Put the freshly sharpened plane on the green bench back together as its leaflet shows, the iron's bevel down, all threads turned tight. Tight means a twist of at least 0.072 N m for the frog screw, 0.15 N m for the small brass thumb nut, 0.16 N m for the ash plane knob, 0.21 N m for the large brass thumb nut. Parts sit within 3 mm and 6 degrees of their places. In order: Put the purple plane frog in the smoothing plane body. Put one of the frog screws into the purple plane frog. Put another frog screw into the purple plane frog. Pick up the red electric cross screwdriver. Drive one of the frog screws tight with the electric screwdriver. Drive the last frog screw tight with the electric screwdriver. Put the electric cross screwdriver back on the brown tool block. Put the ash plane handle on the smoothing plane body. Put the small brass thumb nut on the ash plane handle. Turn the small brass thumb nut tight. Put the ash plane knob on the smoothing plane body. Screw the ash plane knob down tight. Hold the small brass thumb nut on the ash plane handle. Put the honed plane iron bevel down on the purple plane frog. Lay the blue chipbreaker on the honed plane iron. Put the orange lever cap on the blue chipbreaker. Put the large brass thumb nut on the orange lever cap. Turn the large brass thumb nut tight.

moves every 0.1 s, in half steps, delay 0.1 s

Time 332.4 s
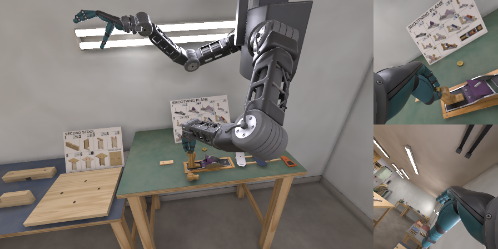C529 R403498441423557473446418481096t515488623i521606624m504606625r487607622e504539517 L498641432500600500524500403011t516465623i521437625m503440625r488443621e540558334

L496494501501506502500t495474488i499520492m501509496
hold
L496494501500502500500
hold
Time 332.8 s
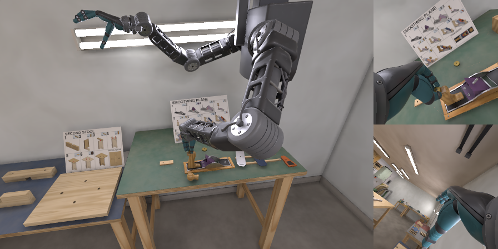C529 R403498441423557473446418481096t515488623i521606624m504606625r487607622e504539517 L497641432500600500517500401011t516465623i521437625m503440625r488443621e538557334

hold
L496496501501518502500
L496496501503532500500
L496494501502528499500t494475489
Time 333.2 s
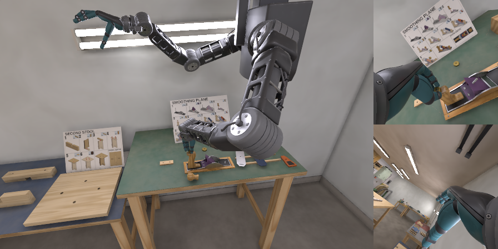C529 R403498441423557473446418481096t515488623i521606624m504606625r487607622e504539517 L497641432500600500513500401011t516465623i521437625m503440625r488443621e537557334

L496494501500514500500
hold
hold
L496496501500518500500
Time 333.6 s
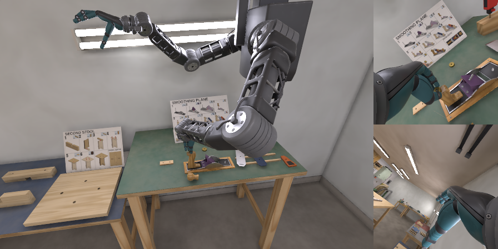C529 R403498441423557473446418481096t515488623i521606624m504606625r487607622e504539517 L497641432500600500500500400011t516465624i520437625m503440625r488443621e535557335

L496494501500532500500
L496494501500528500500
hold
Lt492475488
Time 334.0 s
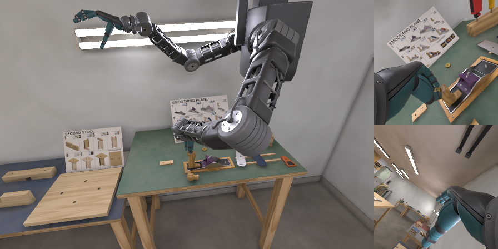C529 R403498441422557473446418481096t515488623i521606624m504606625r487607622e504539517 L497641432500600499486500401011t517465624i520437625m503440625r488443621e532557337

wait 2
Lt495487495i500510497m501504498
Lt501500500i500501500m500501500
Lt500502500i500498500m500498500r500498500
Lt499504500i500496500m500496500r500495500
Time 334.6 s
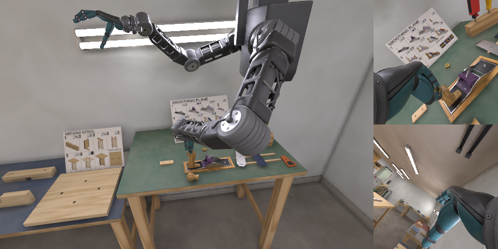C529 R403498441423557473446418481096t515488623i521606624m504606625r487607622e504539517 L497641432500600499485500401013t518466624i520436626m503440625r488443621e532557337

Lm500495500r500495500
Lt499502500
Lt499503500i500502500m500498500r500495500
Lt499503500i500502500m500498500
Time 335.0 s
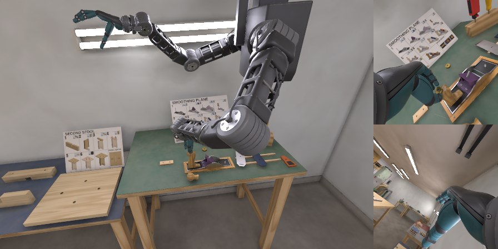C529 R403498441422557473446418481096t515488623i521606624m504606625r487607622e504539517 L497640432500600500485500401021t517470624i520432626m503435625r488438621e532557337

L502502499500488500500
L502502499500464500500t499501501
L502502499500446500500m501500500r500499500
L503500500500438500500
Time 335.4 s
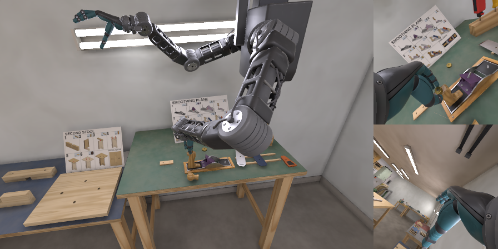C529 R403498441422557473446418481096t515488623i521606624m504606625r487607622e504539517 L497640432500600500495500400024t516472624i520434626m503434625r488434621e534557336

L501498502500452500500i501500500
L501498502500474500500
hold
hold
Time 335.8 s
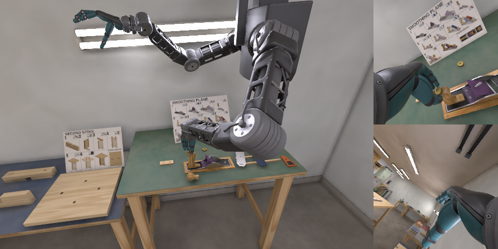C529 R403498441423557473446418481096t515488623i521606624m504606625r487607622e504539517 L497640432501600500527500404024t515472625i521434626m504434625r488433621e540558333

hold
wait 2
L502504499
hold
hold
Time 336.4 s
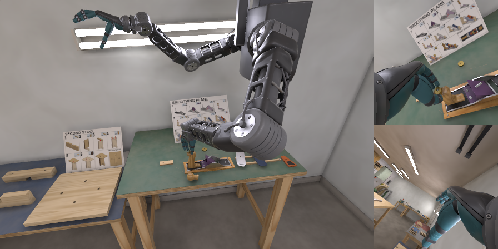C529 R403498441422557473446418481096t515488623i521606624m504606625r487607622e504539517 L497640432501600500528500404024t515472625i521434626m504434625r488433621e540558333

L503500500
hold
hold
Lt500494500i500506500m500505500r500504500
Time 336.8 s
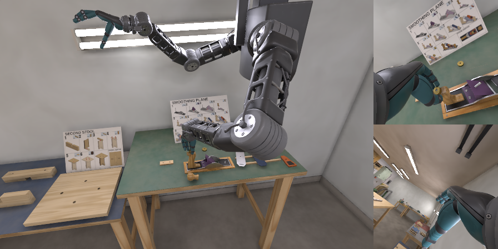C529 R403498441422557473446418481096t515488623i521606624m504606625r487607622e504539517 L498641432501600500528500404024t515472625i521434626m504434625r488433621e540558333

hold
Lt500494499m500505500r500504500
L499500498i499504499m500501500r500507500
Lt501485495i499511496m500503498
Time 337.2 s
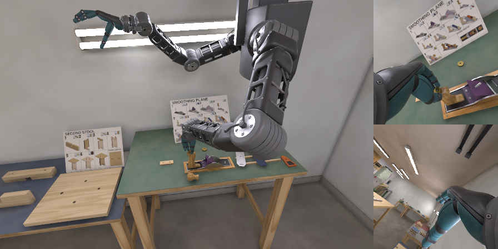C529 R403498441422557473446418481096t515488623i521606624m504606625r487607622e504539517 L498641433501600500528500404016t516468625i522437626m504438626r488438621e540558333

Lt502474489i499517493m500507496
Lt504468485i499521492m500509496
Lt504467484i498522491m500510496
Lt504469485
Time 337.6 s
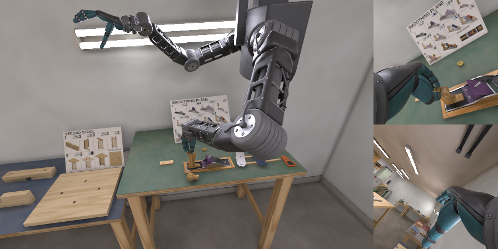C529 R403498441422557473446418481096t515488623i521606624m504606625r487607622e504539517 L498641432501600500528500404011t515464623i523438626m504438624r488443621e540558333

Lt503477490i498518493m501507497
Lt504475489i499519493
Lt504477490i499518493
L498498501500506500500t503481493i498515495m501505498
L497498500500522500500
L497498500500534500500t502481493
L497498500501540502500
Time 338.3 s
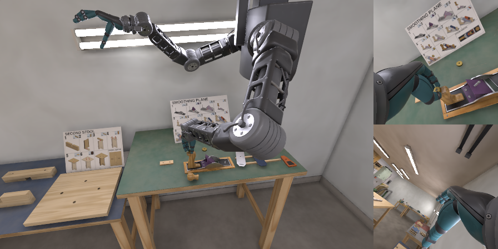C529 R403498441422557473446418481096t515488623i521606624m504606625r487607622e504539517 L497641432501600500522500402012t516465624i522437626m504438625r488443621e538557334

L500498500501542502500t501479492i499517494m500506498
L500498500500542500500t500476489i499519492m500506497
L500498500500534500500t499474489i498521492m500506497
L500498500500520500500t498474488
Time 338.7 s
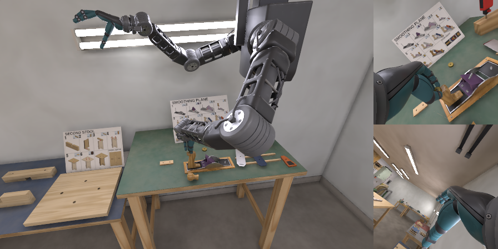C529 R403498441422557473446418481096t515488623i521606624m504606625r487607622e504539517 L497641432500600500493500400011t519464624i522437626m504440624r488443621e533556336

Lt498473487i499522491m501506497
Lt497473488m501506498
hold
hold
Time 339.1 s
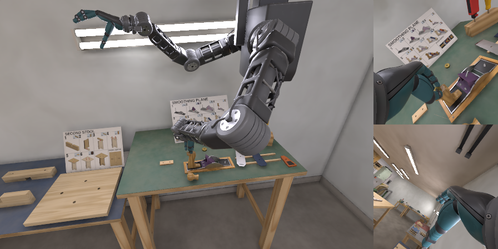C529 R403498441422557473446418481096t515488623i521606624m504606625r487607622e504539517 L497641432500600500485500401010t519464623i523438626m504440624r488443621e532556337

Lt496476489i496519493m501507497
Lt495477490i496518493
L497498502
Lt495478491m502506497
hold
Lt495479491i499518493
Li499517494
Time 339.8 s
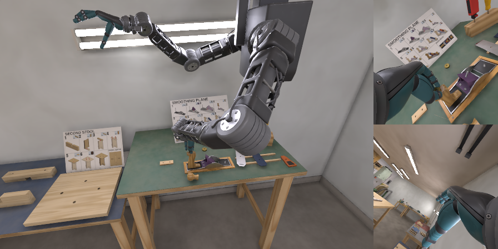C529 R403498441423557473446418481096t515488623i521606624m504606625r487607622e504539517 L498641432500600500485500401011t518464624i521438626m504439625r488443621e532556337

L496496501500502500500t495478491
L496496501500510500500t495478490
L496498501500520500500
L496498501500526500500
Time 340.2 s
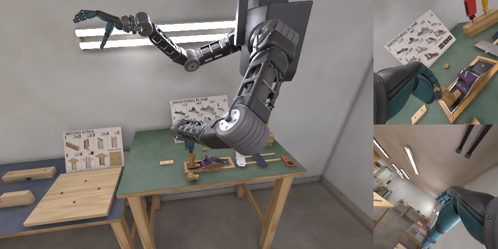C529 R403498441423557473446418481096t515488623i521606624m504606625r487607622e504539517 L497641432500600500481500402011t518464624i522438626m504439625r488443621e531556337

L497496502500528500500t494477490i498518493
hold
L496496501501508502500m501508497
Lt492476489
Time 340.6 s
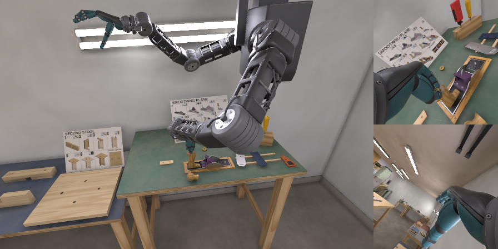C529 R403498441423557473446418481096t515488623i521606624m504606625r487607622e504539517 L498641432501600500467500406011t519464624i521439625m504438625r488443621e529557339

hold
Lt492477489
Lt495487495i500510497m500505498
Lt500499500i500501500m500501500
Lt500502500i500498500m500498500r500498500
L496498501t499503500i499496500m500496500r500495500
Lt498504500i500496500m500495500r500495500
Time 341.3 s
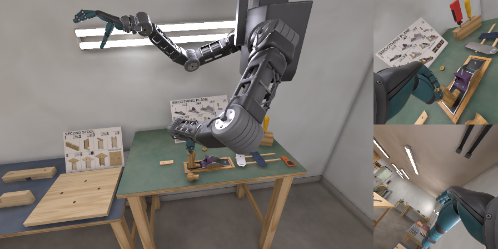C529 R403498441422557473446418481096t515488623i521606624m504606625r487607622e504539517 L497640432500600500466500406015t520467624i521436626m504437625r488442621e529557339

Lm500498500
hold
Lt499502500i500500499r500496500
Lt498502500r500496500
Lt497502500
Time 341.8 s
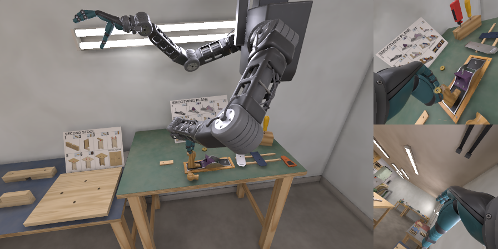C529 R403498441422557473446418481096t515488623i521606624m504606625r487607622e504539517 L497640433500600500466500406022t518470624i521433626m504434625r488437621e529557339

Lt498502500
Lr500499500
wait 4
L499502498
hold
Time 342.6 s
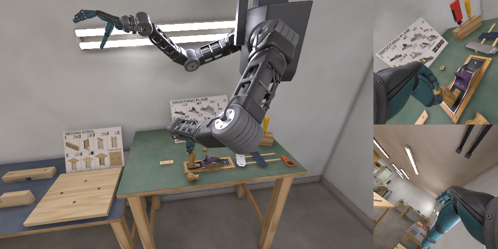C529 R403498441422557473446418481096t515488623i521606624m504606625r487607622e504539517 L497640432500600500466500406024t516473624i521434625m504434625r488433621e529557339

hold
hold
L502500499499462498500
L503502500497424500500e550500470
L507500500499408498500e580520470
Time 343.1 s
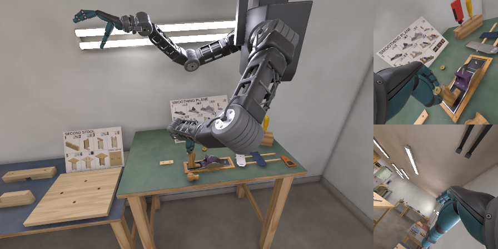C529 R403497441422557473446418481096t515488623i521606624m504606625r487607622e504539517 L497640432500600500474500403024t516473624i521433625m504434625r488433621e530557338

L504500502500412500500e595540483
L500498500501436502500
L500498500500468503500
hold
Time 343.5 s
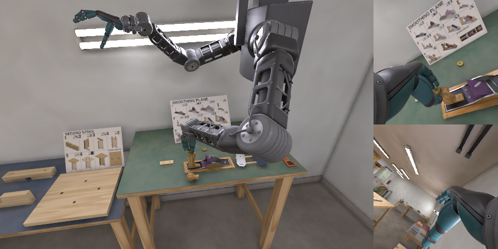C529 R403498441423557473446418481096t515488623i521606624m504606625r487607622e504539517 L498641432501600500531500405024t516473624i521433625m504434625r488433621e545562334

L498500501
hold
hold
Lt499498500i500501500m500502500r500502500
Lt499496500i500509500m500504500r500504500
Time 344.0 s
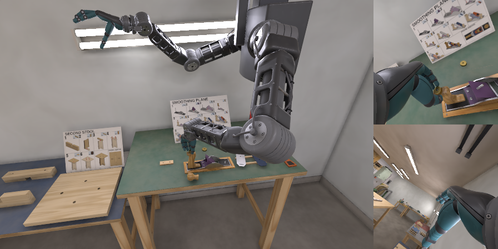C529 R403498441422557473446418481096t515488623i521606624m504606625r487607622e504539517 L497640432500600500534500406024t516473624i521433625m504434625r488433621e546563334

Lm500504500r500504500
Lt500496500i500499500m500505500r500504500
Lt500497500m500505500r500504500
Lt500499500i500505499m500499500r500507500
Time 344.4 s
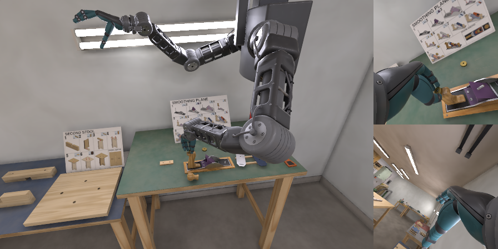C529 R403498441422557473446418481096t515488623i521606624m504606625r487607622e504539517 L497640432500600500534500406016t515468624i521435626m504439625r488438621e546563334

Lt502486495i499514496m500503498
Lt503476490i499519494m500506496
Lt503474488i499520493m500508496
Lt503477490m500506497
